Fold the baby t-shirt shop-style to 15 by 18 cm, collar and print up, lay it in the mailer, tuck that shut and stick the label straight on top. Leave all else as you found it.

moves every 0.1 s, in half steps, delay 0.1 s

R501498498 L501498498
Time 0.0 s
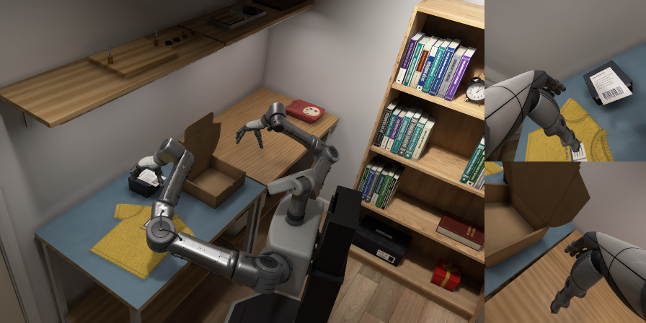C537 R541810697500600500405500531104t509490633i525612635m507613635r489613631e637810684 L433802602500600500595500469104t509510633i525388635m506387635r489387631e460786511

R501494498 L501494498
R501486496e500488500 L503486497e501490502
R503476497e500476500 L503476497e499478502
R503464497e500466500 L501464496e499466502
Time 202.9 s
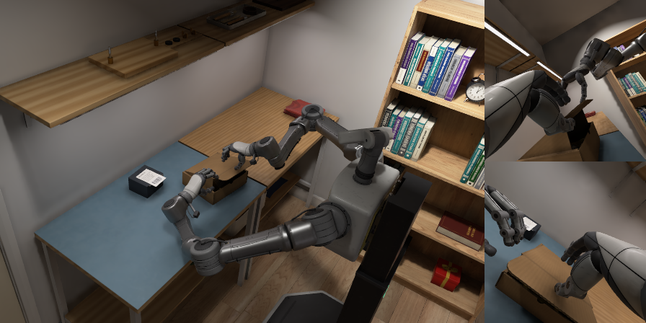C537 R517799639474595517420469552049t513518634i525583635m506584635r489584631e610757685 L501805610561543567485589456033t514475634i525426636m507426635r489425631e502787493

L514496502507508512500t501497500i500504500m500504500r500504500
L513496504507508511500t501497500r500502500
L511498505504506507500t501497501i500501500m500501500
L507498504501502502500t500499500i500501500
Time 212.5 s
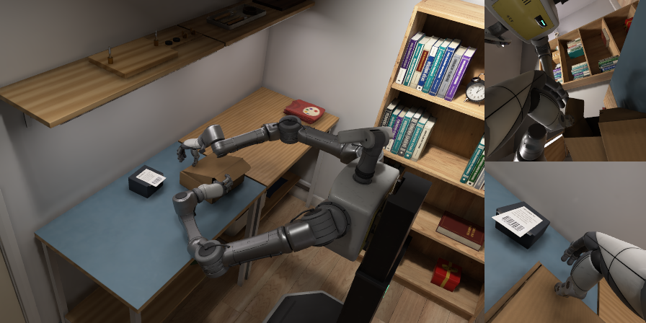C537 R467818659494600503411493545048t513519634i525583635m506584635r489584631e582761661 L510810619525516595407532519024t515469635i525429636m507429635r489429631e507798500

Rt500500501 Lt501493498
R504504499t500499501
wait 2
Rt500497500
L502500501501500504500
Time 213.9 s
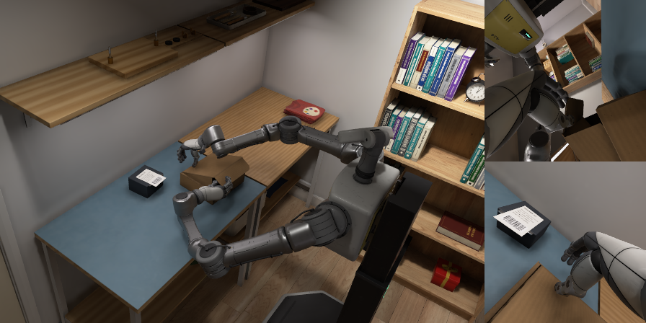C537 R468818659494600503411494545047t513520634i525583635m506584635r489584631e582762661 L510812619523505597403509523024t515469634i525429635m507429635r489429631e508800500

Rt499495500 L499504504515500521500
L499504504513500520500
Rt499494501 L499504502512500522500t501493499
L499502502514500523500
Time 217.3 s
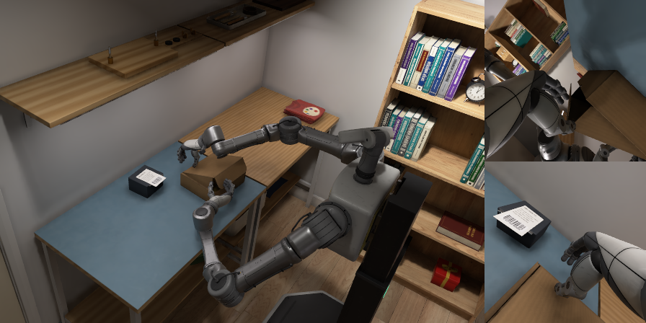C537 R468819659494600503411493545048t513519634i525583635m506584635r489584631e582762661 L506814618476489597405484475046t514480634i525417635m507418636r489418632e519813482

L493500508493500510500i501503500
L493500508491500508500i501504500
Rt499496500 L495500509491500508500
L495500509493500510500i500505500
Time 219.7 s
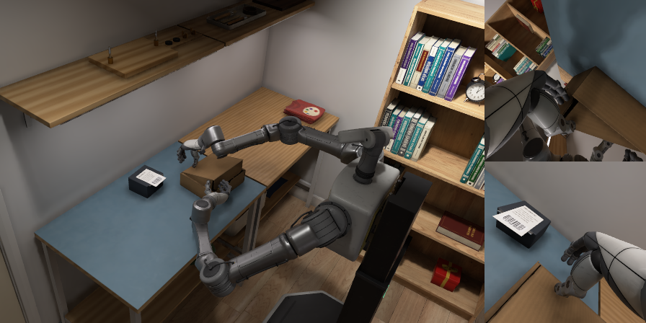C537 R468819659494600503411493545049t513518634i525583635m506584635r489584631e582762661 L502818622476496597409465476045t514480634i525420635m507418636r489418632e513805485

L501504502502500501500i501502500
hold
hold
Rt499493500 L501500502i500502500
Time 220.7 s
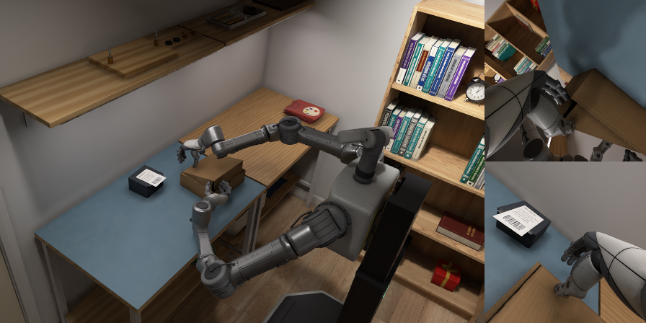C537 R468819659494600503411493545050t513517634i525583635m506584635r489584631e582762661 L502819622476495597409465476044t514479633i525419635m507418636r489418632e514807485

L506498495
L506498495
L508498494
Rt499496500 L511498493i500499500
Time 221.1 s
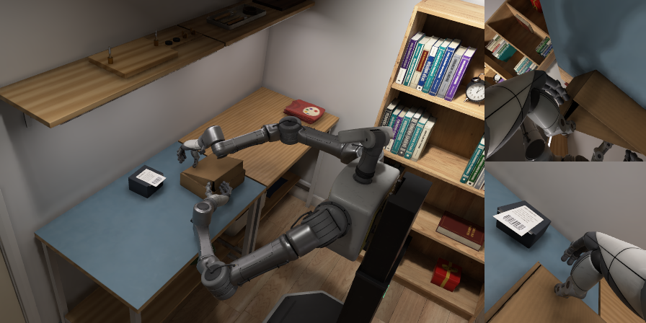C537 R468819659494600503411493545050t513517634i525583635m506584635r489584631e582762661 L503819620476495597410465476045t513480634i525420635m507418636r489418632e515807483

L509496492
L508492494
Rt500497500 L508488494
L509482492
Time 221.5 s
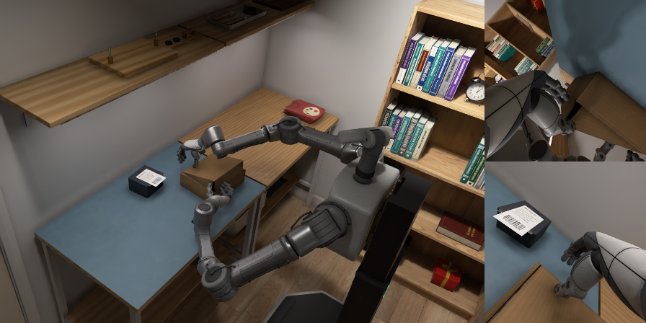C537 R468819659494600503411493545050t513517634i525583635m506584635r489584631e582762661 L504818619476495597410465475046t513480634i525419635m507418636r489418632e515806481

Rt500498500 L509478490
L509478492
L507486496
Rt500499500
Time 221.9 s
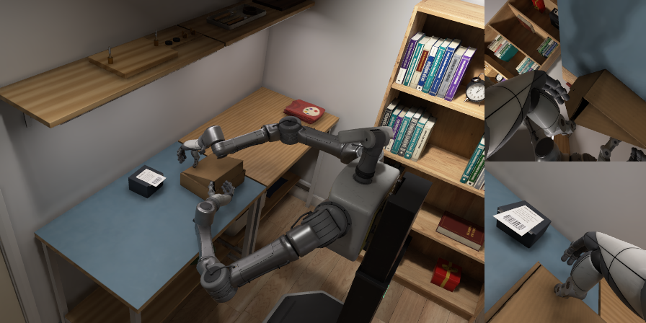C537 R468819659494600503411493545050t513517634i525583635m506584635r489584631e582762661 L505815617476495597410465476046t513480634i525419635m507418636r489418632e514804479

hold
hold
R511486499 L497488482500496508500
R519470499t500500501 L490478464499494516500
R523460499 L486474456498492520500
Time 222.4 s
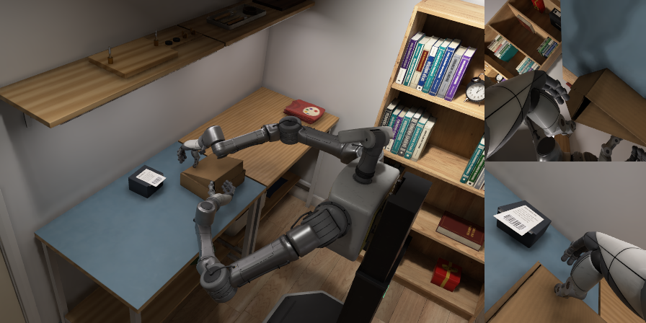C537 R469818659494600503411493545051t513516634i525583635m506584635r489584631e584761663 L505813615474494596411462474046t513480634i525419635m507418636r489418632e513801475

R526462495t500502500 L485476460498492520500
R530468496 L485478466498492520500
R533472495500498500500 L484480470496492520500
R540474491500494500500 L484486476496492520500
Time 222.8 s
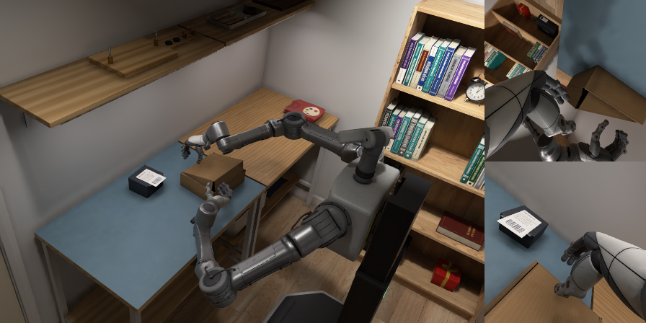C537 R474810658494600504411493545049t513518634i525583635m506584635r489584631e588757669 L501808606470491595420448470046t513480634i525419635m507418636r489418632e513793467

R550476488498492499500 L485490479499490518500t500499500i500501500m500501500
R559476484499490498500e540484535 L484496485496486522500
R568476481499490498500e541476537 L482498490493482523500r500501500
R575478478499490498500 L476498495493478525500t500499500
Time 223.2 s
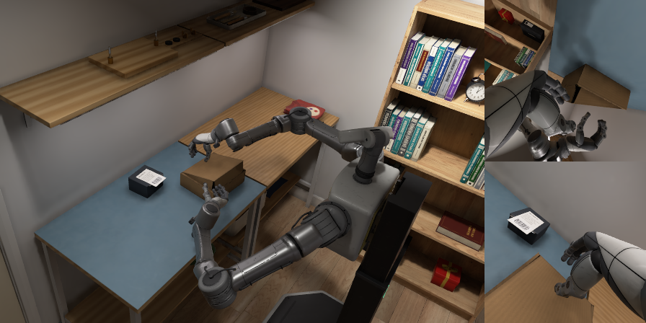C537 R483806656493600503409493540049t513518634i525583635m506584635r489584631e595755675 L497807602464489593430438466044t514480634i525419635m507419636r489418632e512788464

R575482478499490498500 L471502498493478525500t500498500i500501500m500501500r500502500
R569480479499490498500 L465498500493478525500t500495499i500503499m500502499
R564486481499490498500 L460498501493478525500t500498500i500502500m500502500r500502500e461386549
R550490486499490498500 L456496501493478525500t500497500i500502500e468398553
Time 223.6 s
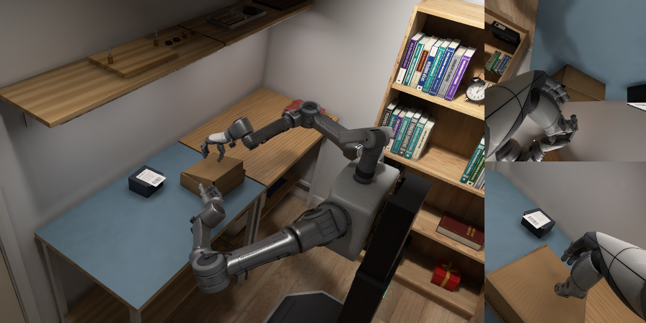C537 R499802651494600503406493533049t513518634i525583635m506584635r489584631e608751684 L489807601451485586451423458039t514477634i525421635m507421635r489420632e503764469

R536494490499490498500 L455502503491478524500t500500501i500500501e474420559
R523500494 L452502507491478524500m500501500
R513506498 L453502509491476524500i500501500r500501500
R508516500498498499500 L455506510491476524500m500501500
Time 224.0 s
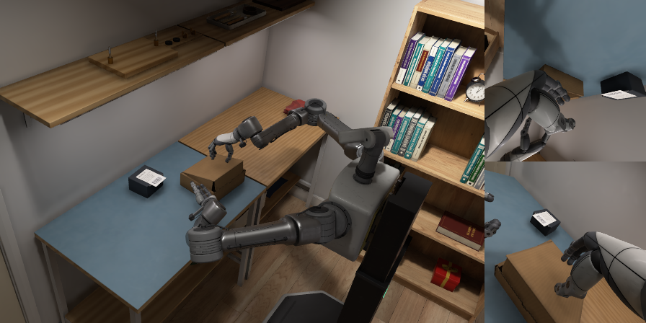C537 R506801649495600502404494528049t513518634i525583635m506584635r489584631e611751686 L478807602441479578473414457038t514476635i525422636m507422635r489421632e499751480

R506522502 L459504511491478524500t500499500i500502500m500502500r500502500
R506528502500498500500 L465504513491478524500t500499499i500501500m500501500
R506532500 L469504512491476522500t500499499i500501500m500501500
R507528498 L473504513488480513500
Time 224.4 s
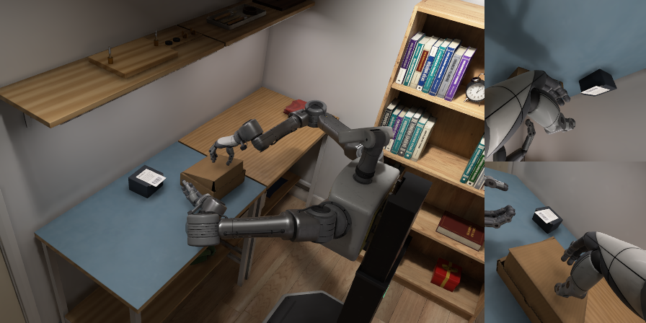C537 R507806649495600501404495527049t513518634i525583635m506584635r489584631e612753687 L469807603434473570494409459036t514476635i525423636m507423635r489423631e497749488

R507520498 L477504514485486502500i500501500
R507518496 L478508517485488495500t500499500m500501500
R507520496 L480512519485486495500r500501500e498480556
R507522496 L481514522485486495500t500497500i500502500m500501500
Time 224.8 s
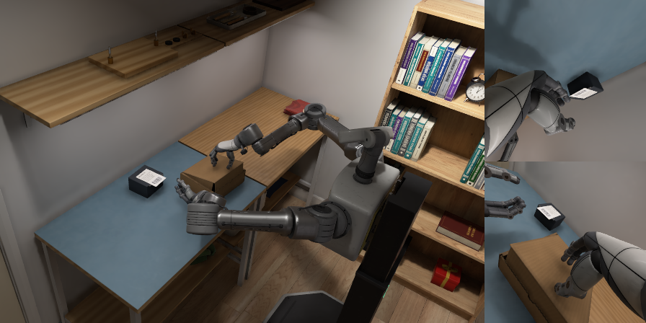C537 R508811649495600501404495527048t513519634i525583635m506584635r489584631e613757687 L463808606428476565503405468035t514475634i525424636m507424635r489423631e496747497

R507522496e502508501 L481516523485488495500t500495499i500504499m500502499r500501500
R507522496e497512497 L482520524485488495500t500499500i500501500m500501500
R506520495e499516498 L484520525484486497500r500501500
R505518497 L488522528484486497500
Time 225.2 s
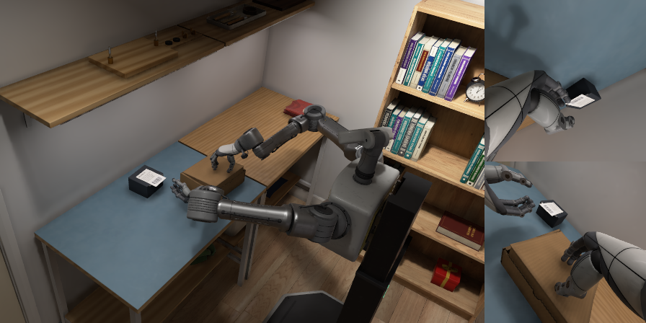C537 R509816648495600501404495527047t514520634i525583635m506584635r489584631e613759687 L458813610422485560503402479029t515471633i525427635m507426635r489424631e496743508

R505520497t500498500 L489528530485488495500
R502514499 L488526532485488495500
R503514497 L490528533485488495500m500501500r500501500
R505512497t500498501 L492530533485486495500
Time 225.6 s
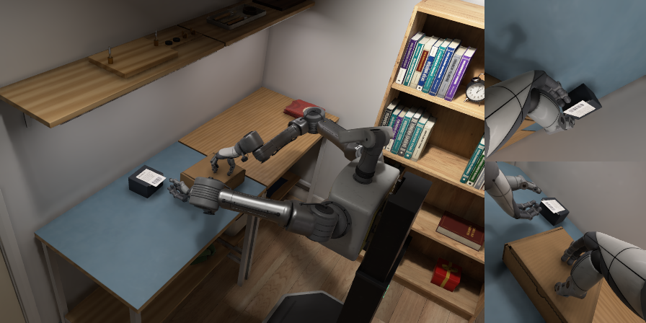C537 R509819648495600501404495527048t513519634i525583635m506584635r489584631e613762687 L454819616416493554502400490031t515473634i525426636m507425635r489425631e497742522

R502510499 L495528532485488495500
R502506499t499497501 L498516520490492497500
R502502499
hold
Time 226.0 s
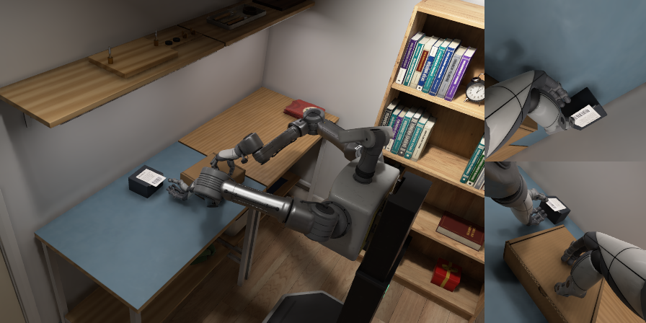C537 R509822648495600501404495527048t513519634i525583635m506584635r489584631e613763686 L452825623412500548500400500030t515473634i525426636m507426635r489426631e501743535

hold
Rt500497500
hold
Rt500498499
R502502499
hold
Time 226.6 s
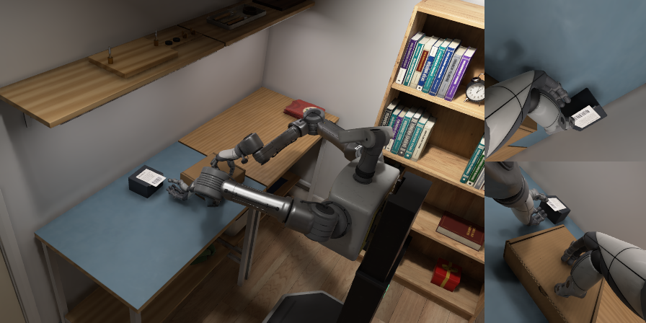C537 R509822648495600501404495527050t513517634i525583635m506584635r489584631e613763686 L452825623412500547500400500030t515473634i525426636m507426635r489426631e501743535

R501504498
hold
hold
Rt500500501
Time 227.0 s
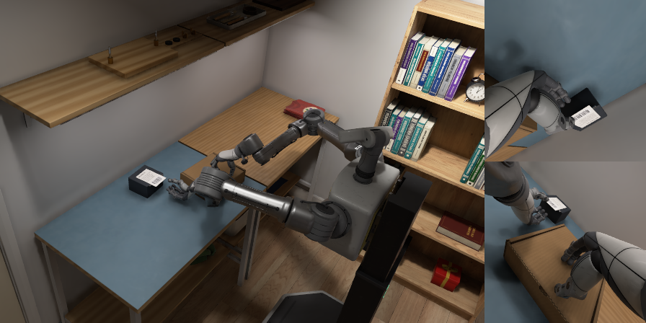C537 R509822648495600501404495527050t513517634i525583635m506584635r489584631e613764686 L452825623412500547500400500030t515473634i525426636m507426635r489426631e501743535

Rt500501501
hold
R502492499t500501500 L498498501i500501500r500501500
R504476499t500501500 L488500507t500496499i500503499m500502499
R506462502 L481502509t500500501i500502500m500501500r500501500
R506460502 L478502510t500500501r500501500
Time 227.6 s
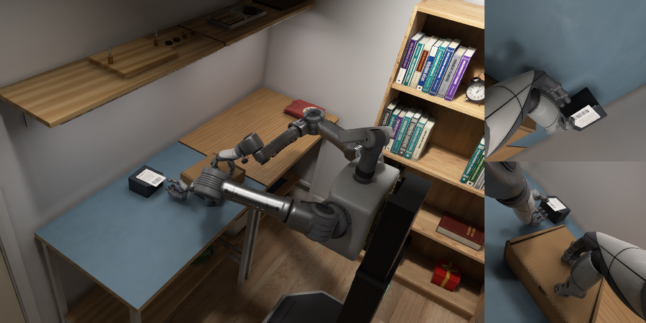C537 R510819648495600501404495527049t513518634i525583635m506584635r489584631e614761687 L450825624412500547500400500027t515471634i525428635m507427635r489427631e501745536

R505464504 L481500509t500497500i500502500m500501500r500502500
R505466506 L483500508t500498500i500501500m500501500
R505470506500494500500 L483500508t500497499i500501500
R504476507500486500500e507476506 L486500506t500494499i500503500m500501500
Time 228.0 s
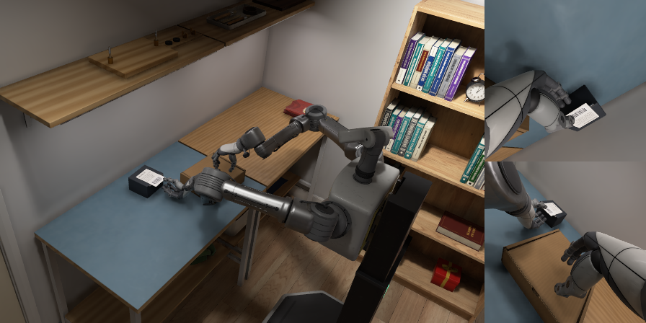C537 R511812649495600501404495526049t513518634i525583635m506584635r489584631e615757688 L446826626412500547500400500025t515470634i525429635m507428635r489429631e501746537

R505478512500482500500e514474508 L488498507t500501500i500499500m500499500r500501500e504508514
R506478514500480500500 L488498505t500497500i500502500m500501500e506504516
R505476518500478500500 L488496505t500502501i500499500e504508514
R506482521500478500500 L491502503t500499500i500502500m500501500e502520507
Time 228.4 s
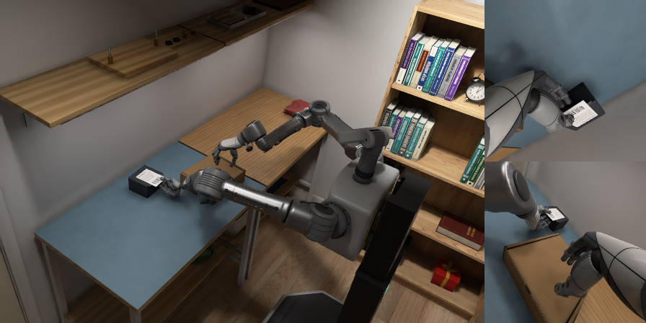C537 R511808652495600501401495513049t513518634i525583635m506584635r489584631e619752690 L443826627412500547500400500022t516467634i525430635m507428635r489429631e502747539

R506478523499480502500 L491498503t500501500i500499500m500501500e498520499
R509482528500480500500 L495500503t500501500i500499500m500501500e498522499
R507480531500480500500 L495496503t500497500i500503500m500503500r500503500e498518501
R509484532500480500500 Lt501496500i500505500m500505500r500505500
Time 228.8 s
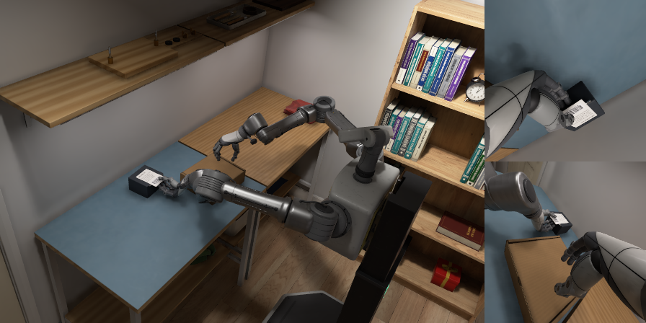C537 R512804657494600500400494499049t513518634i525583635m506584635r489584631e623748691 L441826628412500547500400500022t516468634i525430635m506430635r489430631e502749539

R508484536500480500500 L501498498r500505500
R510484538500478500500 Lt501496500i500505500m500505500r500505500
R511486541500478500500 Li500505500m500505500r500505500
R510488543500480500500 Lt500497500i500505500m500505500r500505500
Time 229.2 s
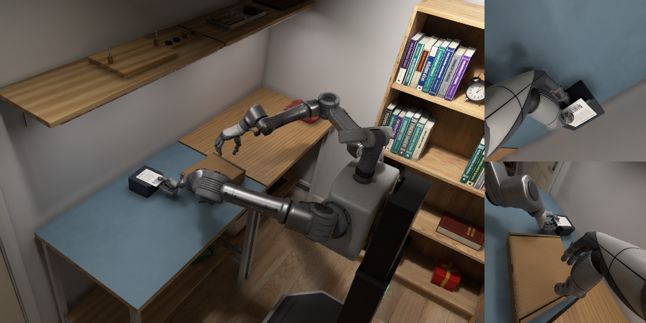C537 R514802664494600499402494484049t513518634i525583635m506584635r489584631e627744693 L440826629412500547500400500012t516464634i525435635m506435635r489435631e501750538

R510490545500480500500 Lt501497500i500505500m500505500r500505500
R509490548500480500500 Lt501497500i500505500m500505500r500505500
R510492551500480500500 Lt501496500i500505500m500505500r500505500
R511494553502478501500 Lm500504500
